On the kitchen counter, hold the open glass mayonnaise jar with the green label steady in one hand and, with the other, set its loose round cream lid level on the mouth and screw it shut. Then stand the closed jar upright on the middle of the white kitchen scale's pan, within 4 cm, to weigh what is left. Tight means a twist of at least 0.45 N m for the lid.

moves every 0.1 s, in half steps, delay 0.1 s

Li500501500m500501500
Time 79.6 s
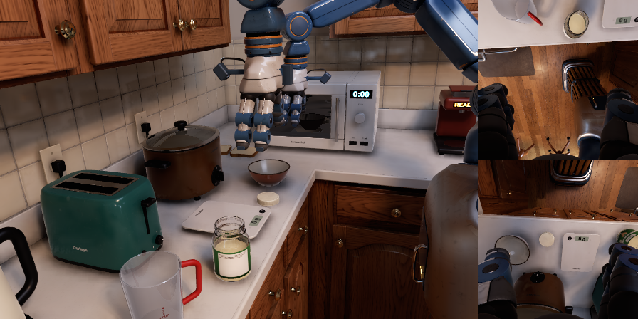C520 R534558494500600500464500407115t500428616i515570617m485570617e609484499 L509541400500600500536500593115t500572616i515429617m485429617e580476370

R494510506500490500500t500501500i500499500m500499500 L503514500506502508500t500499500
R484526518500474500500t500505503i500496502m500496502 L506538500514506520500
R477538525500460500500t500503500i500497500m500497500 L507562501521508530500t500499500i500501500m500501500
R470546530500454500500t500506503i500495502m500495502 L507578501527510538500
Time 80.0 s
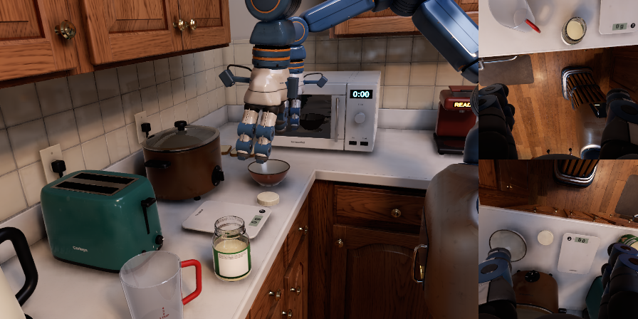C520 R531563497500600500481500402114t500431617i515568618m485568618e606488501 L510549400487599509540497592115t500571616i515431617m485431617e586474366

R467552532500450500500t500499499i500500499m500500499 L510586501528512542500t500498501
R469552534500450500500t500502500i500499500m500499500 L510588501530512544500t500495502i500503501m500503501
R476540527501460501500t500508502i500494502m500494502 L508568500524510535500t500498501i500501501m500501501
R486524514500476503500t500499499i500500499m500500499 L506538497514504523500t500494502i500505502m500505502
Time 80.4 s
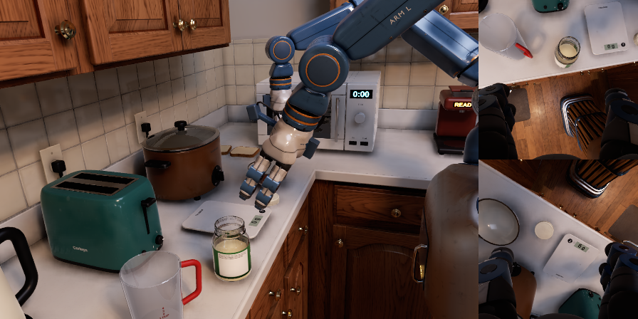C520 R524574504501600500516500401108t500435618i515565619m485565619e598497505 L512567401460587531550492586113t500568617i515432618m485432618e591473361

R493512507499486501500t500500498i500498499m500498499 L504522499510502513500t500490503i500508502m500508502
R496510507500490500500t500499497 L504520501507504510500t500488504i500510503m500510503
R496510507500490500500t500504501i500497501m500497501 L503520500506504508500t500490502i500508502m500508502
R494512506500490500500t500517503i500487502m500487502 L501522501506502508500t500508497i500494498m500494498
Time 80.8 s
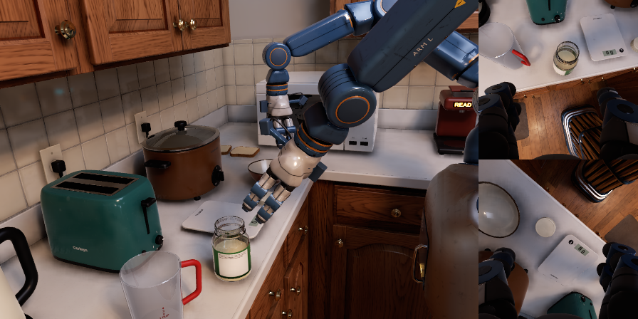C520 R523576506500600500526500403105t500436617i515563618m485563618e597500506 L512572400454581536552492585094t500557620i515441621m485441621e589475358

R494512506500490500500t500503501i500499500m500499500 L501520499507502510500t500507497i500495498m500495498
R494510506501490501500t500508501i500495501m500495501 L504522499506504508500t500502499i500499499m500499499
R494510506501490501500t500492497i500506498m500506498 L504520499506504508500t500496501i500503501m500503501
R492516508500484500500 L503526500508504514500t500504498i500496498m500496498
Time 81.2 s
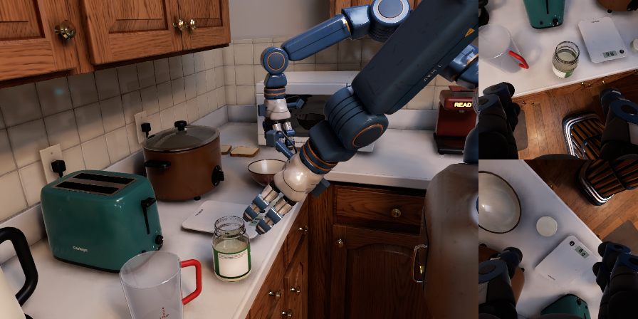C520 R521579507500600500534500406092t500443618i515558619m485558619e595502507 L513577400449576541555492583101t500561619i515438620m485438620e586481348

R489528514500476500500t500498499i500501499m500501499 L503540500514504523500t500502499i500498499m500498499
R486536514500470500500t500497499i500503499m500503499 L501550499518506527500t500506498i500495498m500495498
R483540514500464500500t500504501i500497501m500497501 L503558497523508531500t500503498i500498498m500498498e480658376
R483548517500460500500t500500499i500499499m500499499 L506568500525510534500t500501500i500499500m500499500e493688385
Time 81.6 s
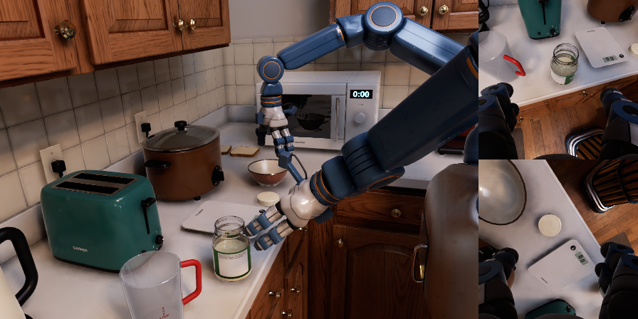C520 R518587510500600500554500416100t500439617i515561618m485561618e592509509 L513588400438559552560493580108t500566617i515435618m485435618e581507322

R486556517500456500500t500504500i500497500m500497500 L506574506527510538500t500500499i500501499m500501499e510712405
R489558514500456500500t500499499i500501499m500501499 L500576511528510540500t500498501i500502501m500502501e527722434
R489556511501456501500t500500499i500500499m500500499 L493574518527512538500t500501499i500500499m500500499
R492552508500464503500t500508501i500493501m500493501 L487562524523510534500t500499500i500501500m500501500e550704496
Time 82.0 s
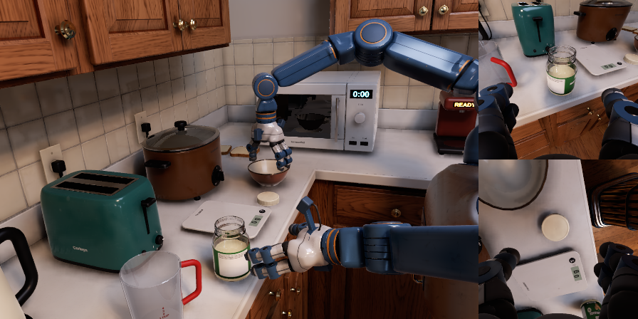C520 R515599513500600500579500439097t500440616i515559618m485559618e588519511 L513605402430527566568496573107t500565617i515436618m485436618e587556307

R496550507500472500500t500503500i500497500m500497500 L482548530520508528500t500494501i500505501m500505501e547672521
R497546506500480500500t500503500i500496500m500496500 L479540532513508521500t500498500i500502500m500502500e540646537
R499542501500490500500t500501500i500499500m500499500 L477532525506504511500t500498500i500502500m500502500e514590534
R500530500t500508500i500494500m500494500 L483520520t500503499i500498499m500498499e490534521
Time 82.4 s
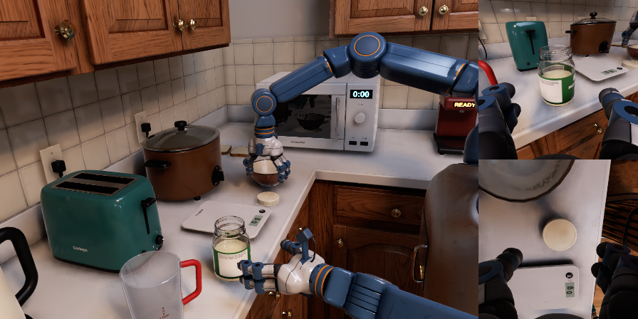C520 R514610514501600500588499452088t500445617i515555618m485555618e585526512 L508614408430509571571500570101t500562617i515439618m485439618e594586313

R501514501t500500499i500499499m500499499 L491508511t500500499i500501500m500501500e487508510
Rt500504500i500497500m500497500 Lt500502499i500499499m500499499e494500503
Rt500497499i500501499m500501499 Lt500499500i500501500m500501500
Ri500501500m500501500 Lt500501500i500499500m500499500
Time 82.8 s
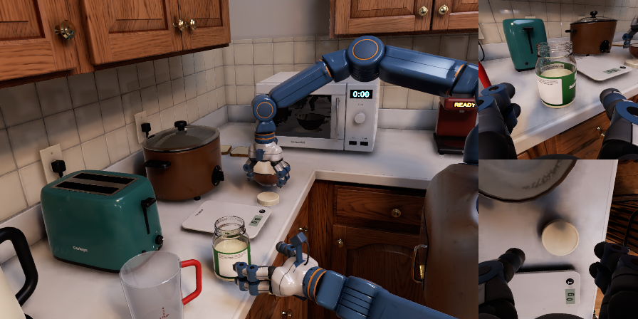C520 R514612515500600500588500452082t500448616i515552618m485552618e585527512 L507615410430509571571500570103t500563616i515438617m485438617e592587315

hold
hold
R501510499 L490504510
R503524497t500501500i500499500m500499500 L476510521i500501500m500501500
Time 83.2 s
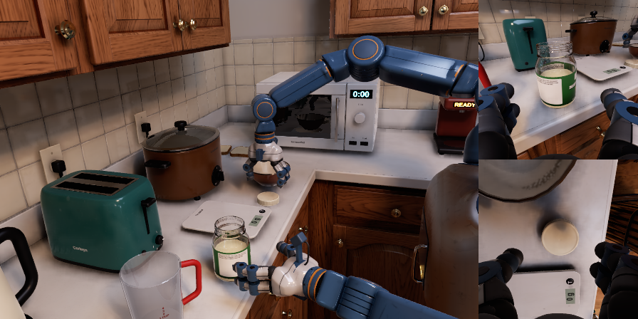C520 R514613514500600500588500452086t500445616i515553618m485553618e585528512 L506616410430509571571500570104t500564616i515437618m485437618e591587315

R501540499t500503500 L459514535t500499500
R503548500t500501500i500500499m500500499 L448516547t500493501i500505501m500505501
R504546499t500502500i500499500m500499500 L449512548t500498500i500503500m500503500
R501536499t500507500i500495500m500495500 L458508542t500496500i500504500m500504500
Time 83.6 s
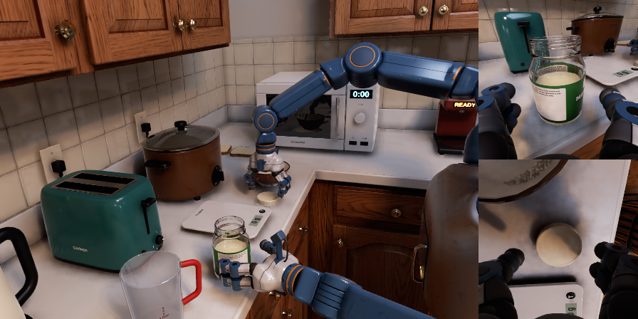C520 R515622514500600500588500452083t500447616i515553617m485553617e584533512 L495619420430509571572500570098t500561617i515440618m485440618e579590323

R501528499t500503500i500496500m500496500 L467504532t500497499i500503499m500503499
R501520499t500505500i500496500m500496500 L476502524i500504499m500504499
R501510499t500499500i500499500m500499500 L487502516i500501500m500501500
Rt500499500 L496500507t500493501i500505501m500505501
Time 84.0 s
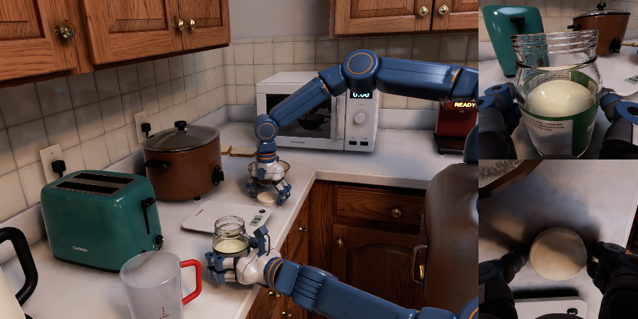C520 R515627514500600500588500452075t500451616i515549617m485549617e583536512 L489620426430509571572500570091t500558616i515444617m485444617e572591329

Lt500499500i500501500m500501500
Rt500502500i500499500m500499500 Lt500495500i500505500m500505500
R500500500t500507500i500493500m500493500 L501500499t500498500i500502500m500502500
Rt500512500i500488500m500488500 Lt500493500i500507500m500507500
Rt500512500i500488500m500488500 Lt500489500i500511500m500511500
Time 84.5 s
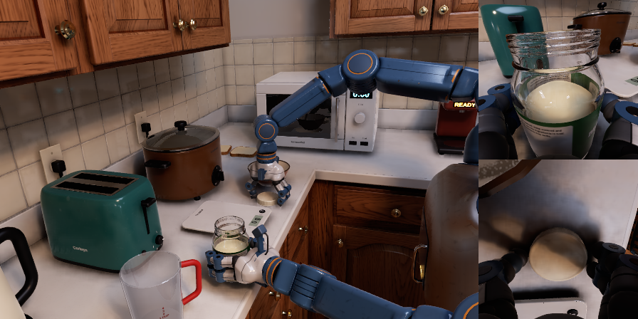C520 R515627514500600500588500452070t500454616i515546617m485547617e583536512 L489620426430509571572500570083t500553616i515448618m485448618e572591329

Rt500501500i500499500m500499500 Lt500499500i500508500m500508500
Rt500511498i500492499m500495499 Lt500491500
Rt500520494i500484497m500486497 Lt500481498i500514499m500514499
Rt500525491i499479495m500481496 Lt500472494i500520497m500520497
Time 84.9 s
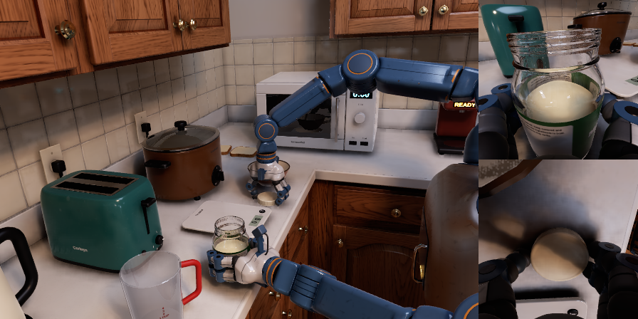C520 R515627514500600500588500452063t500458616i516544618m485542617e583536512 L489620426430509571571500570077t500551616i515451618m485451618e572591329

Ri499478495 Lt500474494
Rt500525491i499475493m501478494 Lt500473493i500524496m500524496
hold
hold
R500478497 L503474503
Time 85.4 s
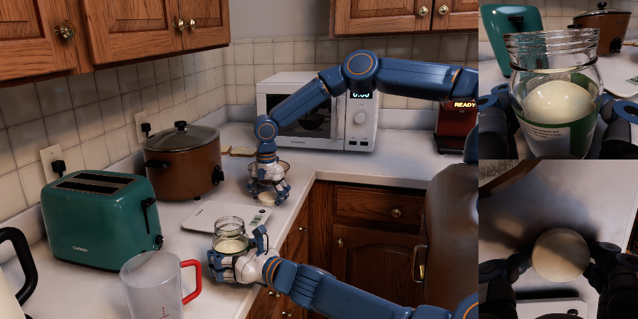C520 R515627514500600500588500452061t500460615i515544617m484542617e583536512 L489620426430509571571500570074t500548616i515451618m485451618e572590329

R500452494501498501500 L508452511
R499426490500492503500 L518444538501502501500
R500408486500488503500 L532454564
R499396484501484504500 L541472581500502500500
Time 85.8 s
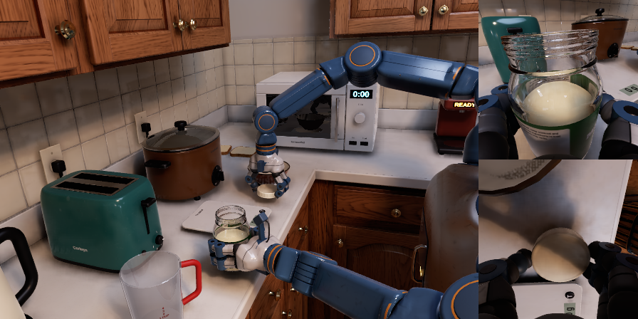C520 R514615512499600500590501456061t500460615i516544617m484542617e585526512 L492611432431509572572500569074t500548616i514451618m484451618e563579330

R499394484500480506500 L542492585500504500500
R497394475500480506500 L539498579500504500500
R496396465501480504500 L534498568
R492406446501480504500 L528496551500502500500
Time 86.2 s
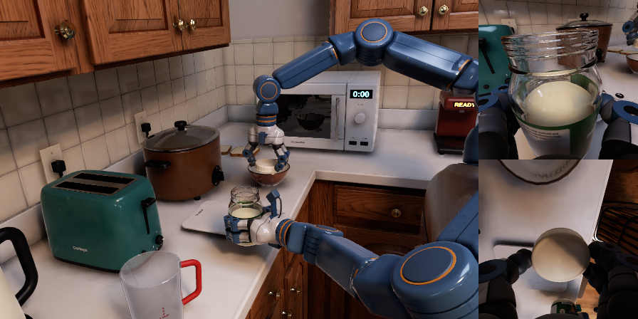C520 R513592508495600501595505469061t500460615i516544617m484542617e591512510 L500610450432509573573500568074t500548616i514451618m484451618e554578341

R486422429501480504500 L520498534
R483444412501480504500 L510498518
R482464400500480506500
R482480394500480506500
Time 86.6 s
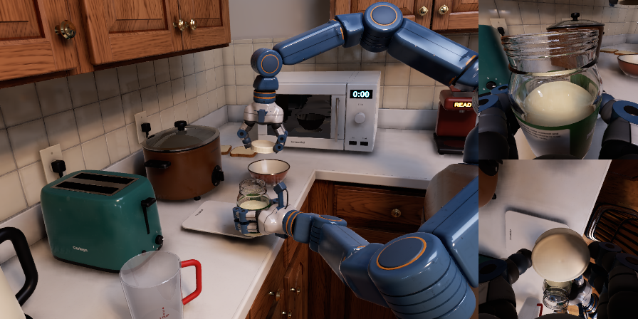C520 R510577491491600501598509485061t500460615i516544617m484542617e590506502 L503610456433509573574500568074t500548616i514451618m484451618e552579344

R482492394503480506500
R482500400503482506500
R483502407500484506500 L501496499
R486510424500490503500 Li502524496m502524496
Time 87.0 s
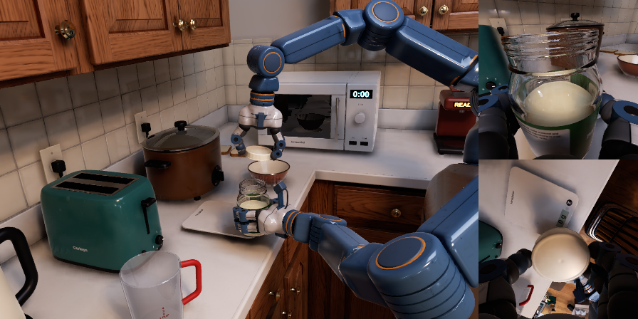C520 R506575468487599500599513499061t500460615i516544617m484542617e584506492 L503610456433509574574500567074t500548616i514451618m484451618e552579344

R492518443 L503496500
R496526467
R499526487499500501500
R501516496
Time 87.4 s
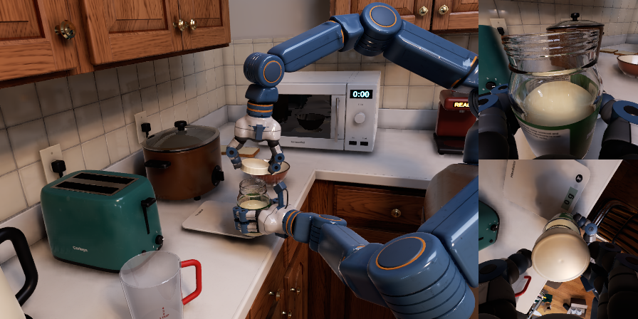C520 R504580457486599500599514502061t500460615i516544617m484542617e581509487 L503610456433509574574500567074t500548616i515451618m484451618e552579344

hold
hold
hold
hold
hold
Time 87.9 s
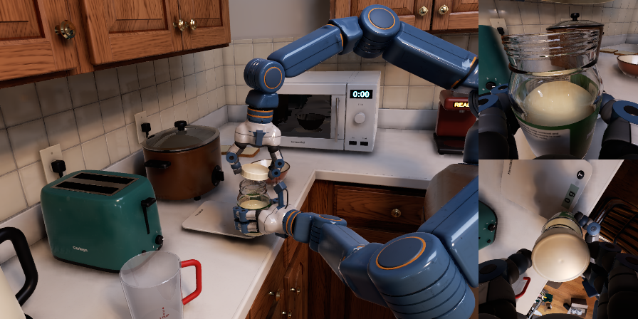C520 R504581457486599499599514502061t500460615i516544617m484542617e581509487 L503610456433509574574500567074t500548616i515451618m484451618e552579344

hold
R503498500 L503496500
hold
R503498500
L501496499
hold
R501504496501500499500t500524492i498475493m502479494
R503512492507500496500
